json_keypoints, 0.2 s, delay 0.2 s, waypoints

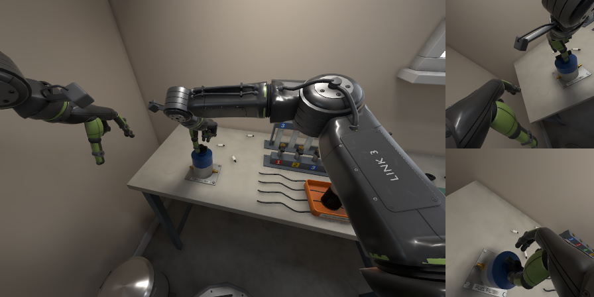R 546 24 995, -1 -1 -100, 89 -45 0, 52, tips 14 11 125, 25 77 125, 7 78 125, -10 41 59, -22 41 53. L 445 246 1087, 0 1 -100, -97 23 0, 96, tips 15 11 123, 24 -101 126, 6 -105 126, -10 -40 66, -21 -39 59. Base. Head -6 40. Camera 107 -6 1337, 76 -8 -65, -10 -99 0
{"right": {"points": [546.6, 24.5, 1115.2, 513.9, 39.8, 995.3, 577.8, 7.4, 995.1], "thumb": [14.3, 11.1, 124.5], "index": [24.7, 77.3, 125.5], "middle": [6.7, 78.2, 125.4], "ring": [-10.3, 41.2, 58.8], "little": [-21.8, 40.6, 53.0]}, "left": {"points": [445.6, 244.8, 1207.1, 388.8, 259.0, 1087.4, 501.7, 232.6, 1086.8], "thumb": [15.4, 10.8, 123.5], "index": [23.8, -101.5, 125.7], "middle": [6.1, -104.7, 125.6], "ring": [-9.6, -40.4, 65.9], "little": [-21.1, -38.7, 59.2]}, "base": [0.0, 0.0, 0.000], "head": [-0.104, 0.700]}

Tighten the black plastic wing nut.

{"right": {"points": [578.7, 41.1, 1115.2, 532.3, 62.5, 995.5, 623.2, 18.3, 995.0], "thumb": [15.4, -1.6, 124.8], "index": [23.6, 93.9, 125.3], "middle": [6.6, 94.0, 125.2], "ring": [-10.4, 40.2, 63.7], "little": [-21.2, 38.7, 58.2]}, "left": {"points": [446.2, 244.7, 1207.4, 389.4, 258.4, 1087.6, 502.5, 232.8, 1087.2], "thumb": [15.5, 11.6, 123.5], "index": [24.0, -103.7, 124.9], "middle": [6.0, -105.5, 125.5], "ring": [-9.6, -40.4, 65.6], "little": [-21.0, -38.8, 58.4]}, "base": [0.1, 0.0, 0.000]}
